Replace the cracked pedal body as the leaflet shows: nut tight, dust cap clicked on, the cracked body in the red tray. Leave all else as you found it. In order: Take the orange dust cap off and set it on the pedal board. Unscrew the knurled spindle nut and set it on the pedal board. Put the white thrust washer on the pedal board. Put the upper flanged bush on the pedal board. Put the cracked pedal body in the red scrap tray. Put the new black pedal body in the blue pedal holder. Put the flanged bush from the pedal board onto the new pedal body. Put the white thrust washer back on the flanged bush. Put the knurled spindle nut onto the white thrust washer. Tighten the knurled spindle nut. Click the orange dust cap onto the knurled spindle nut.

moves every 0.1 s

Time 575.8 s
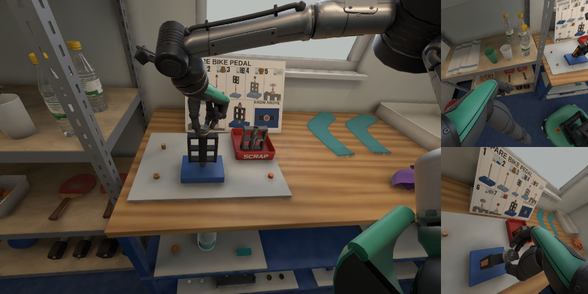C538 R493563354500600499546500589032t515523624i524570626m506569625r490540561l478540555e560497314 L383517263540591486533472410096t515512623i521394624m504394625r487393622l472396602e378531193 E472532

R500500500500443501500t500501500r500499505l501498503
R500500500500444501500r500501503l501499503
R500499501500444501500r500500502l500500502
R500499501500444502500
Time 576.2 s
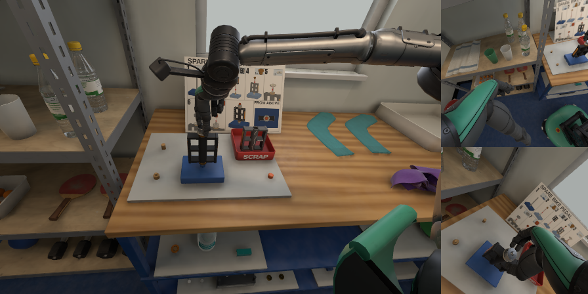C538 R492563354501600499477501597031t515523624i524570625m506569625r490541565l479539558e581506311 L383517263540591486533472410096t515512623i521394624m504394625r487393622l472396602e378531193 E472532

R500499501500445502500l500500501
R501499502500448502500
R500499502500450502500
R499499502499451502500
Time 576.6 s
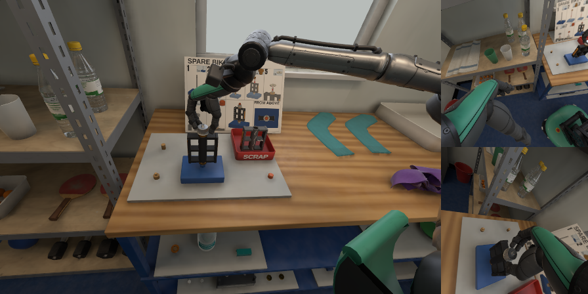C538 R492563354501600501412501548031t515523624i524570625m506569625r490540566l479539559e591516309 L383517263540591486533472410096t515512623i521394624m504394625r487393622l472396602e378531193 E472532

R499499501499451501500e492518511
R499499501499448501500
R500500500499445501500
R498500500499443501500
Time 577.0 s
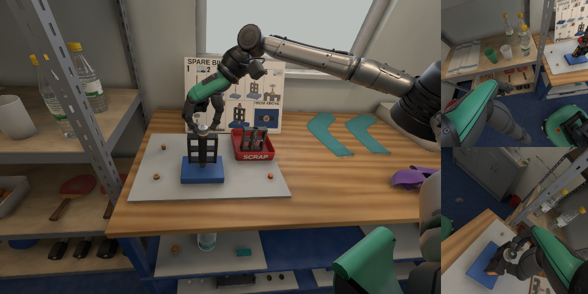C538 R492563354501600501401501485031t515523624i524570625m506569625r490540566l479539559e584522315 L383517263539591486533472410096t515512623i521394624m504394625r487393622l472396602e378531193 E472532

R498500499499443501500e455502521
R498500499499443501500
R498499499499443500500
R498500498499443500500e442495511
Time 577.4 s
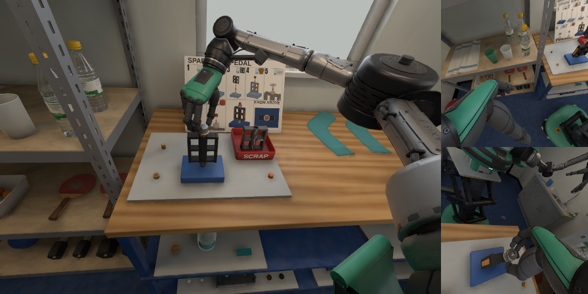C538 R492563354499600501443501418031t515523624i524570625m506569625r490540566l479539559e565522322 L383517262539591486533472410096t515512623i521394624m504394625r487393622l472396602e378531193 E472532

R498500497499447499500
R499498498499465499500
hold
hold
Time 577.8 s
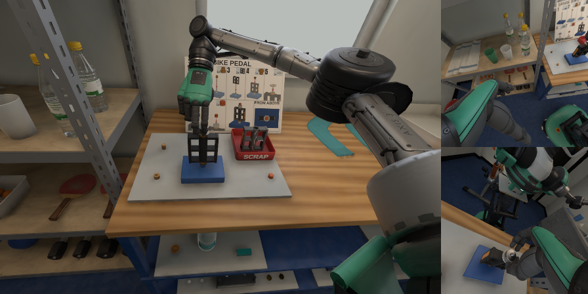C538 R491563353499600500490500400031t515523624i524570625m506569625r490540566l479539559e551521324 L383517263540591486533472410096t515512623i521394624m504394625r487393622l472396602e379531193 E472532

hold
hold
R499500500501501500500t500502500i500499500m501498500
R499500500501502500500t500504500i500496500m501495500
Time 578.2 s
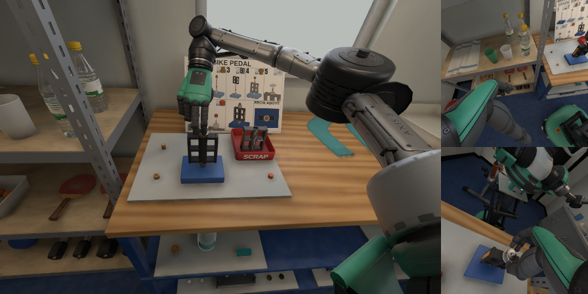C538 R491563354500600500489500401029t515524624i524570625m506568625r490540566l479539559e551521324 L383517263540591486533472410096t515512623i521394624m504394625r487393622l472396602e378531193 E472532

R500499500500503500500t500504500
R501499500500505500500t500504500i500496500m500495500
R501499500500508500500t500499500i500496500m500495500
R501499500500514500500m500495500
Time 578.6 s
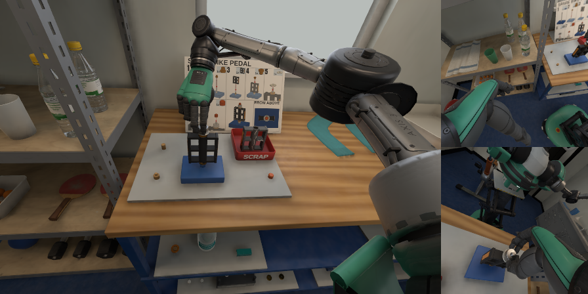C538 R491563354500600500483500402023t515526624i524565625m507563626r490540566l479539559e552521324 L383517263540591486533472410096t515512623i521394624m504394625r487393622l472396602e378531193 E472532

R501500500500525500500t500501500i500501500m500499500e524499498
R502500501500536500500t501506499i499499500m499498499
R502500501500546500500t501511498i499497499m499496498r500500497l500501498e545499492
R502500501500552500500t501512497i499495498m499494497l501500497
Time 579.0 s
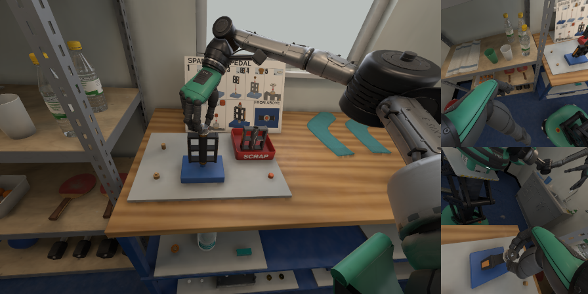C538 R492563354501600501433501426021t515528624i523565625m506563626r490540564l479539558e565521322 L383517263540591486533472410096t515512623i521394624m504394625r487393622l472396602e378531193 E472532

R502500501500554500500t501510498r500500497l501500497e551497483
R502500501500555500500t501510498i499494499m500493497r500500497l501501497
R502499501500555501500l500500498
R502500500500554501500r500500497l500500498e535495479
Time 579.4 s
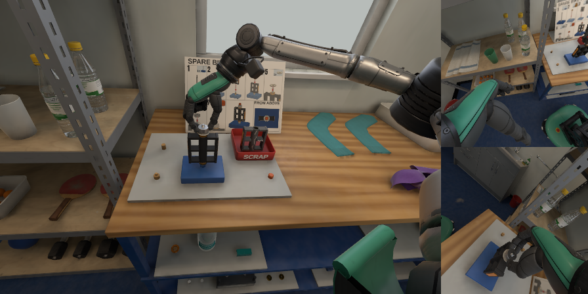C538 R492563354501600500400501494020t514529624i523565625m506563625r491540561l479539555e584520315 L383517263540591486533472410096t515512623i521394624m504394625r487393622l472396602e378531193 E472532

R502500500500552501500r500500497l500500498
R502500500500551500500
R502501500500550500500
R502501499500550499500r499501498l500501499
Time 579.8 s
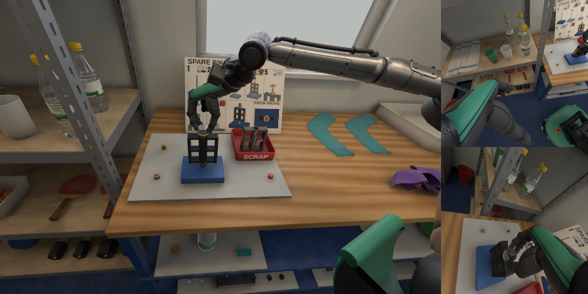C538 R492563354500600499421500561020t515529624i523565625m506563625r491540558l479540553e591518310 L383517263540591486533472410096t515512623i521394624m504394625r487393622l472396602e378531193 E472532

R502501499501551499500e487483503
R502501499501553499500
R502501499501554499500i499493498r500501499l500501499e467475510
R501501499500555499500
